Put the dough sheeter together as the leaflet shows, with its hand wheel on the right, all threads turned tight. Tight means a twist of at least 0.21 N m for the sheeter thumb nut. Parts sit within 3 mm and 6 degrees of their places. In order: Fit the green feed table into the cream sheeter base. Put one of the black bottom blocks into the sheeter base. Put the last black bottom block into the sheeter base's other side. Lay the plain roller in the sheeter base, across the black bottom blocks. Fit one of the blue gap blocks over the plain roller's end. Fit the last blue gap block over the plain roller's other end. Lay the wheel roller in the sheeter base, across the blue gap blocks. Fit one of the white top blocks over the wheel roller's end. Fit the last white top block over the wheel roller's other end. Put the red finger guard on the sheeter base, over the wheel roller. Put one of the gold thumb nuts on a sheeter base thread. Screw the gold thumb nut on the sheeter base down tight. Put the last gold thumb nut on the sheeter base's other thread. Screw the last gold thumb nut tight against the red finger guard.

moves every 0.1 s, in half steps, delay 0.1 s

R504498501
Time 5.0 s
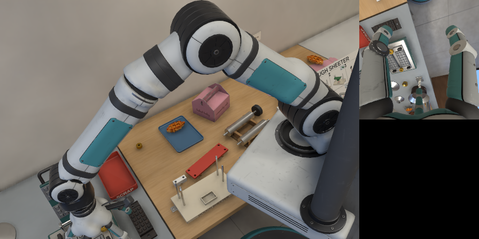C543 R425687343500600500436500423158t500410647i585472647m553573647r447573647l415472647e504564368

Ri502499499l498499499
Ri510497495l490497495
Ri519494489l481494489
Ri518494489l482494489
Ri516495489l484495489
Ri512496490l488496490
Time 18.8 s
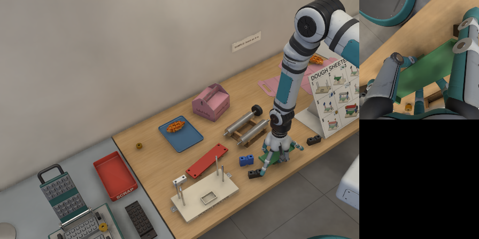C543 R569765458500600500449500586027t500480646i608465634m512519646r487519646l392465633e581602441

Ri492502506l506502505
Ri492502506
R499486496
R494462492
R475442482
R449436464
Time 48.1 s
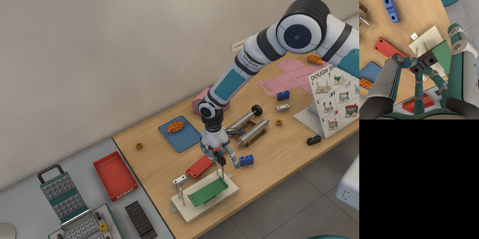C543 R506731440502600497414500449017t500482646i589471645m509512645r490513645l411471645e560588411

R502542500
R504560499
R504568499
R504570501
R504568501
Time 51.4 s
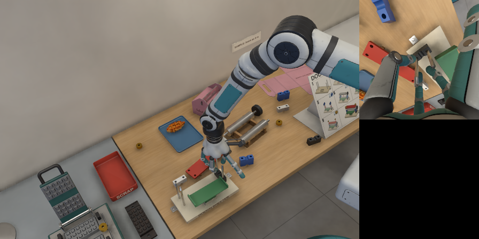C543 R506740440502600497413500450033t500475647i612464630m514519646r485520647l395466636e557594412

R548412515500508500500
R582452529500524500500
R608490537500542500500
R618512540500556500500
R618518540500562500500
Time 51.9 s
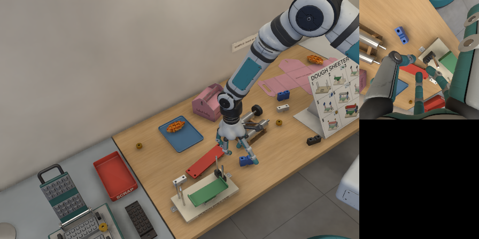C543 R528729448501600497403500477033t500475647i612463629m514520646r485520647l395466636e570579417

R619524538500562498500
R616526539502562499500
R616526539502564499500
R616526539502564499500
R617528537502564500500
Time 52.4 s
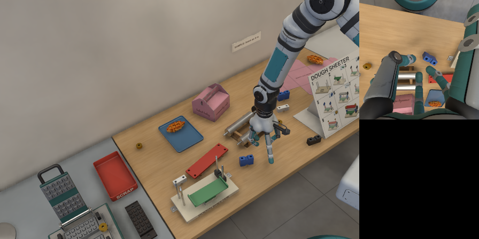C543 R559737458500600498407500536033t500475647i612463629m514520646r485520647l395466636e583579430

R615528537502564500500
R615526537500564498500
R614526539500562498500
R616526541502562499500
R614528541502562499500
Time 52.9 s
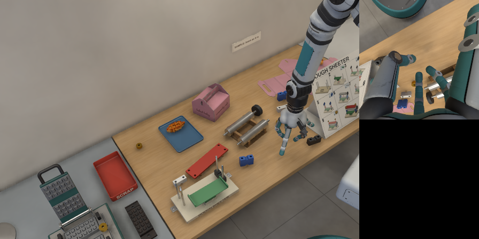C543 R590744469499600499443500582033t500475647i612463629m514520646r485520647l395466636e601584443

R604528539500550498500
R591528533500536498500
R572522527502522499500
R551516518
R526508510500502498500
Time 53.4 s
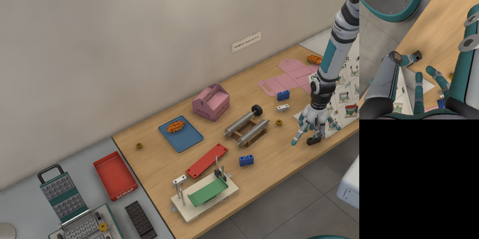C543 R612751478499600500470500595033t500475647i612463629m514520646r485520647l395466636e617590451

hold
hold
hold
hold
hold
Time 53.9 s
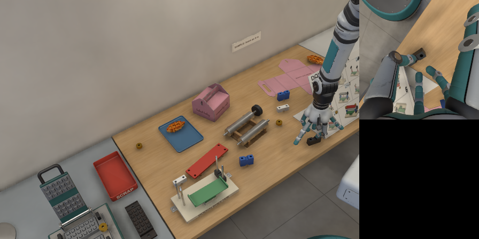C543 R613752478500600500470500595033t500475647i612463629m514520646r485520647l395466636e617591451

hold
R499498498
hold
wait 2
R499528498t500497500m502503501r498503500
R496554499t500495500m503505501r497504500
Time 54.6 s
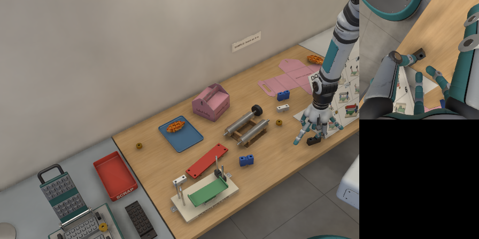C543 R613754478500600500470500595034t500475647i612463629m515520646r485520647l395466636e617593452

R497560497t500495500m503504500
R499546498502502500500m502503500
R501526496
hold
hold
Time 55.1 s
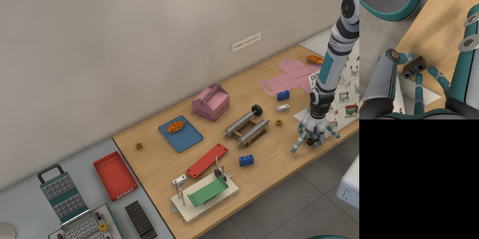C543 R612764478500600500471500596043t500470647i612463629m517524647r482524647l395466636e616602455

hold
Rt500502500m499498500r501498500l492497493
Rt500506500m497496500r503496500
Rt500509500m495493500r505493500
Rt500511500m493491500r507491500
Rt500511500m493490500r507490500l499500499
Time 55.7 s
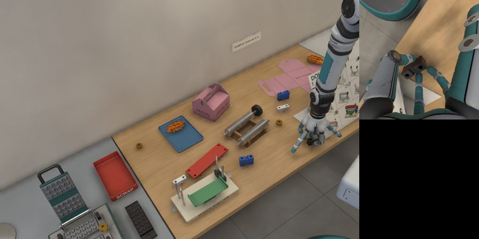C543 R612764478500600500471500596032t500477647i612463629m515520647r485520647l388463630e616602455

Rt500503499m498497499r502497499
Rt500508496i497501503m495494496r505494496l502501502
Rt500514491i494502505m493490492r508490492l505502504
Rt500518490m491488492r509488492l506502505
Rt500516490i494502505l506502505
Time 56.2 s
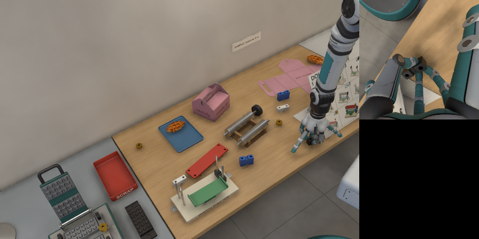C543 R612764478500600500471500596018t500483646i609465633m510514646r490514646l391465632e616602455

Rt500516491i494502505m493488493r507488493l506502505
Ri494502505m494488493l506502505
Ri494502504l506502504
R499494498i494502504r506487493l506502504
R491476496i494502504l506502504
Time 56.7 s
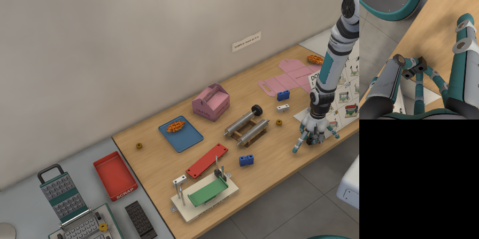C543 R612764478500600500471500596017t500484646i600467639m509514646r491514646l399467639e616602455

R476456490i493502504l507502504
R448450478500506500500
R421452467500512500500
R402456461500520500500i497501501m495488493l503501502
R395458457500526500500i497501501l503501502
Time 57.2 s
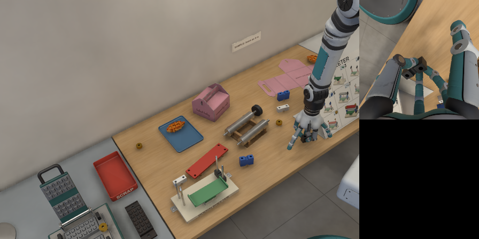C543 R599753473500600500477500597017t500484646i593470644m509514646r491514646l407470643e604591448

R392462454500530500500
R392464454500534502500i498501501r505487492l501500500
R392466452500534502500
R392466454500534502500
R392468454498534501500t500516490m495488494l501501500
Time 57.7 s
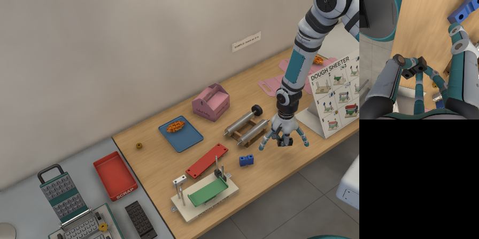C543 R569744461500600501506499600017t500483646i589471645m510514645r491514646l409470645e584583434

R389468456498534501500
R392468454500534502500
R392468454500534502500
R394466453500534500500
R394464451500534500500
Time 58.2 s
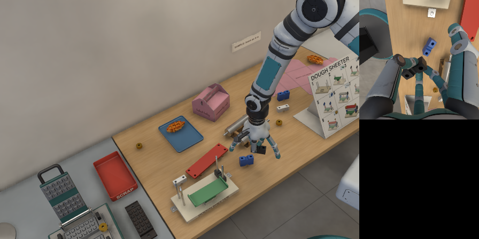C543 R539736448500600500537500593017t500483646i589471645m510514646r490514646l410471645e571580419

R397464449500534502500
R397468447500534502500
R395474449500534502500m496488493r504487493l501500500
R392478450498534501500
R390482452498534501500
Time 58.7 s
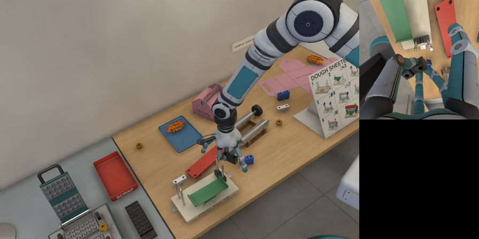C543 R510728434500600500564499577017t500483646i589471645m510514646r490513646l411471645e561582406

R390484452500532502500
R390488452500530502500
R392492452500528502500
R401496457500522500500
R414498462500514500500
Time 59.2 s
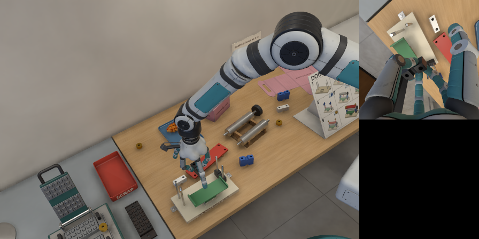C543 R480725421500600500583500556017t500483646i589471645m509514645r490513646l412471645e550595397

R433498470500508502500
R453498481t500517490m497488494r504487493
R478498491
R495498497
hold
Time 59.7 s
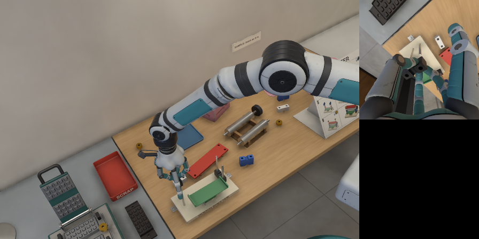C543 R466725416501600500586500551017t500483646i589471645m510514645r490513646l412471645e547604394

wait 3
R504498501
R505498503
hold
R504496501
hold
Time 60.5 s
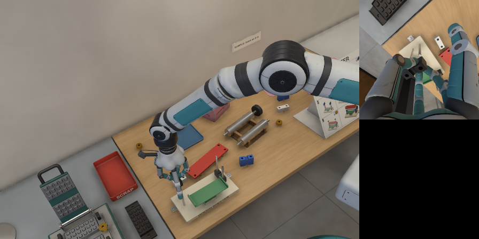C543 R466725416500600500586500551017t500483646i589471645m510514645r490513646l412471645e547603394

Rm498488494r503487493
R502500499
R502504499
R504506499498498500500
R504508499498498501500
R504508501
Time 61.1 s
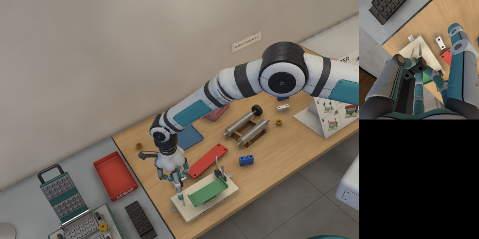C543 R466727416500600499585501552017t500483646i589471645m510513646r490513646l412471645e546604394

R502508499
R502506499498498500500
R504508499
R504508501500500500500
R502508500
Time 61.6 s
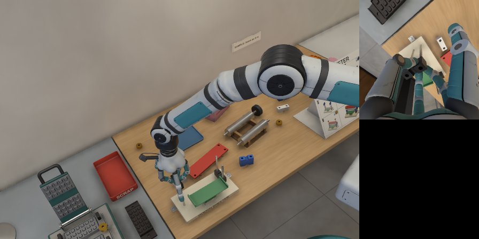C543 R466730416500600498585501553017t500483646i589471645m510513646r490513646l412471645e546607395

R502504499
hold
hold
Rt500518489m498488495r502487494
hold
R504510501
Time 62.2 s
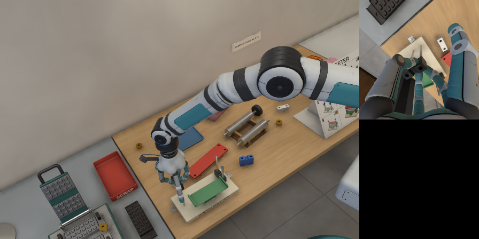C543 R466731415500600498585501553018t500483646i589471645m510514646r490513646l412471645e546607395

R504530501
R502550500
R502564500
R502570500
R502568500500500502500
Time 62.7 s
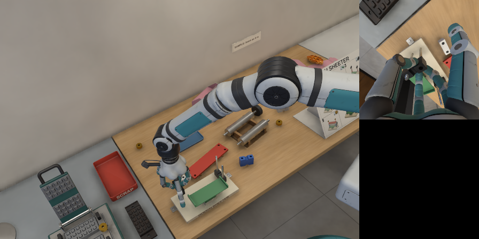C543 R466743416500600498585501553018t500483646i589471645m510514646r490514646l412471645e544619395

R502562500
R504550501
R502532500
R502512499
hold
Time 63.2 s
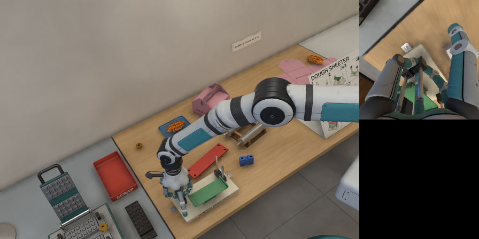C543 R466757416500600498585501553018t500483646i589471645m510514646r490514646l412471645e544631395

hold
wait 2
Rt500514492m497491495r503491495
Rt500505498m499497499r500496499
Rt500499500m501500500r499500500
Rm501500500r499500500
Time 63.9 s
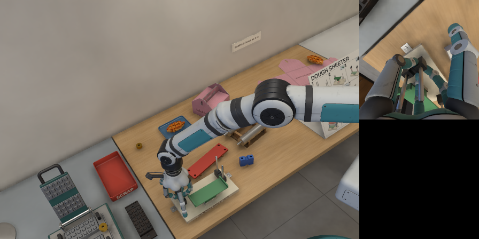C543 R466757416500600498585501553019t500483646i589471645m510514646r490514646l412471645e544630395

Rm501500500r499501500
Rt500500499m501501499
Rt500497500i503499499m503503500r498503500l497499499
Rt500494500i510497495m505505500r496505500l490497495
Rt500494500i513496492l487496493
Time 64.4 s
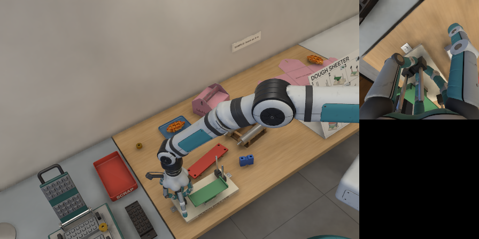C543 R466757416500600498585501553025t500480646i591471645m512517646r488516647l410471644e544630395

Ri516495489m502503500l487496492
Rt500499500i512496491r499501500l488496492
Ri510497492l490496492
Ri507498494l492497494
Ri505498496l494498495
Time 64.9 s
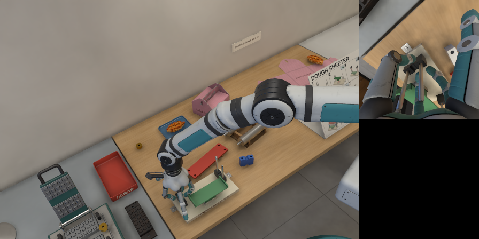C543 R466757416500600498585501553034t500475646i609465632m515520646r485520647l392465633e544630395

hold
R504494501
R502472500l498500498
R502446500l497499497
R502424500502500500500
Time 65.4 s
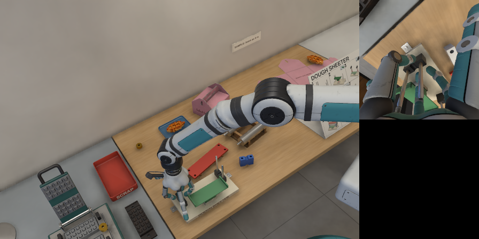C543 R466753416500600498585501553034t500475646i613463629m515520646r485520647l389464631e544625395

R504414499
R502408499
R504412501502500499500
R504422501
R502436500
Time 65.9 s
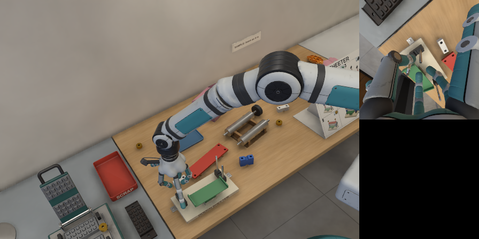C543 R466731416500600500585500553034t500475646i613463629m515520646r485520647l388464630e546606394

R502460500
hold
R504498499
hold
hold
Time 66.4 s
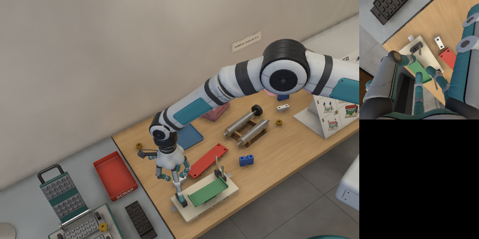C543 R466724416500600500585500553034t500475646i613463629m515520646r485520647l388464630e547603394

B504498500
B512493500
B521488499
B529483498
B535480498
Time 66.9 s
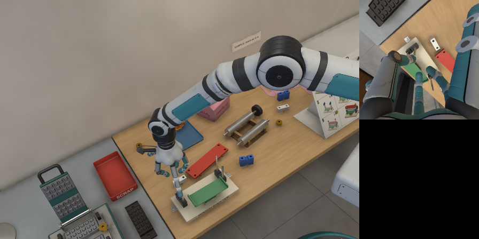C543 R464724425500600500585500552034t500475646i613463629m515520646r485520647l388464630e545603403

B540477498
B544475498
B546473497
B546473497
B544474497
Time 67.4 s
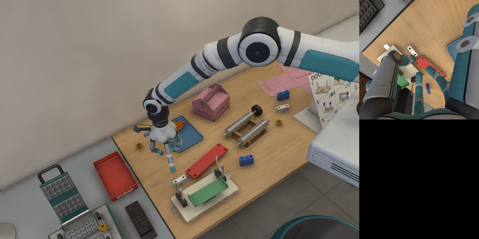C543 R457725453500600500586500552034t500475646i613463629m515520646r485520647l388464630e538603430

B541476498
B537479498
B531483498
B523487499
B515491499
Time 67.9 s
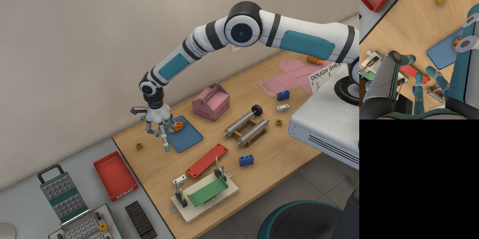C543 R452725475500600500586500551034t500475646i613463629m515520646r485520647l388464630e533602451

B507495499
hold
hold
hold
hold
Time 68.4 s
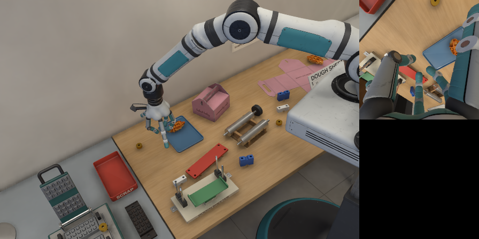C543 R452724476500600500586500551034t500475646i613463629m515520646r485520647l388464630e532602453

hold
hold
hold
R528504504500496500500t500498500m501501500r499501500
R555512510500492500500t500495500m503504500r497504500
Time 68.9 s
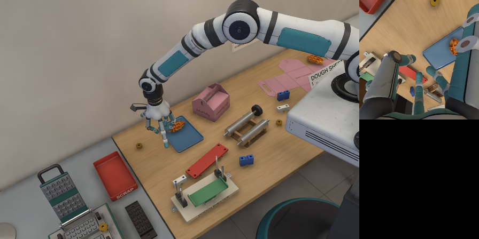C543 R454725477500600500586500552034t500475646i613463629m515520646r485520647l388464630e533601454

R581516515500478500500t500492500m505507500r495507500
R594520518500462500500t500490500m506509500r494509500
R602522519500448500500t500491500m506508500r494508500
R605524518500442500500r496505500
R607524518500438500500
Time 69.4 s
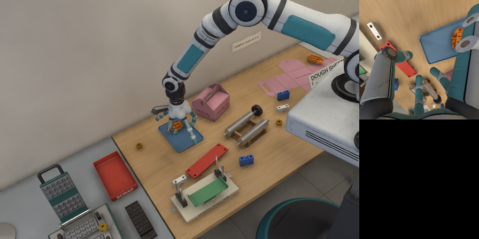C543 R478731482500600500561500579058t500463646i613463629m522530646r478530646l388464630e539590458

R607524518500438500500
R606522520500438500500
R607522518500438500500
R607522518500438500500
R608524519500438498500
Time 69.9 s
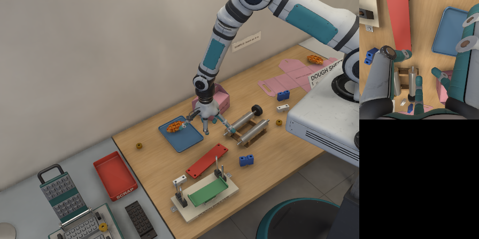C543 R506738487499600500508500600060t500462646i613463629m523531646r477531647l388464630e546583466

R606522520500438498500
R607522518500438500500
R607520518500438500500
R606520520502440500500
R600520521502450500500
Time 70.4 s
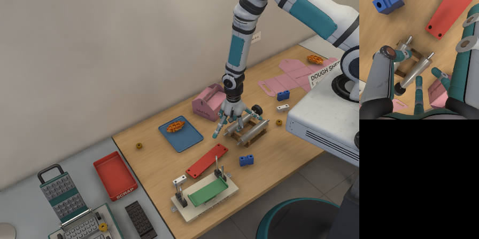C543 R534744492499600500452500588060t500462646i613463629m523531646r477531647l388464630e554582477

R592518519500462498500
R574514516500476498500
R555510512500488500500
R529504506
hold
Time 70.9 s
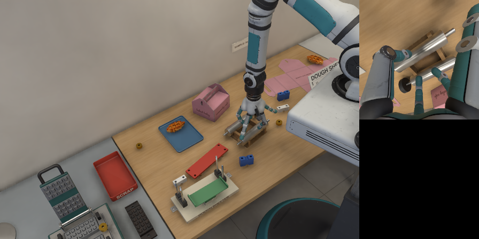C543 R551748496500600500436500577060t500462646i613463629m523531646r477531647l388464630e561584486

hold
hold
hold
R501526494
R500552490500502500500
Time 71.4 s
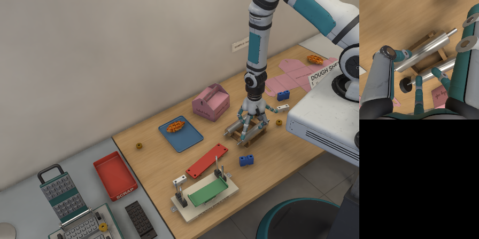C543 R551750496500600500436500577060t500462646i613463629m523531646r477531647l388464630e560586486

R502558492
R500544498
R502524498500500500500
hold
R502500500
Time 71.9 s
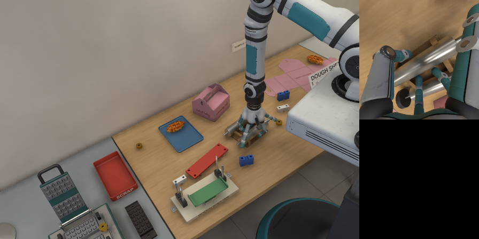C543 R551760495500600500437500577060t500462646i613463629m523531646r477531647l388464630e557596489

hold
Rt500501500m499499500r501499500l499500499
Rt500505500m497496500r503496500
R502500500t500508500m495494500r505493500
Rt500510500m494492500r507491500
Rt500511500m493491500r507491500
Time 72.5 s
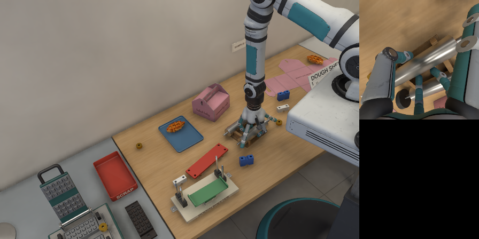C543 R551760495500600500437500577047t500469646i613463629m519526646r482525647l389464631e557596489

Rt500503499m499498499r502498499
Rt500511494i498501502m495492496r506491495l501500500
Rt500521488i495502505m491486491r510484490l503501503
Rt500524485i493502506m488483489r512481488l506502505
Rt500525486i493502506m488482489r512480488l506502505
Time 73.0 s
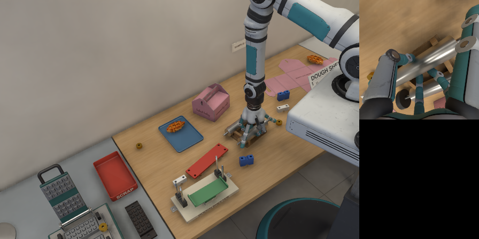C543 R551760495500600500437500577038t500473645i609465633m514522645r485522646l393465635e557596489

Ri494502505m490483491r511481489l506502504
Rt500524487i494502505m492483491r510480489l505502504
Ri495502504l504501503
Ri505498496m492482491r509480489l495498496
Ri505498496
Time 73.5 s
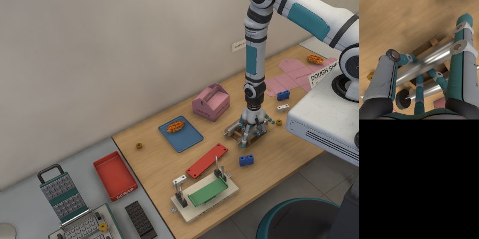C543 R551760495500600500437500577037t500473645i602467638m514522645r486522645l398467639e557596489

hold
Ri505499496m492483491l495498496
Ri505499496l495498496
Ri505499496l495498496
Ri505498495l495499496
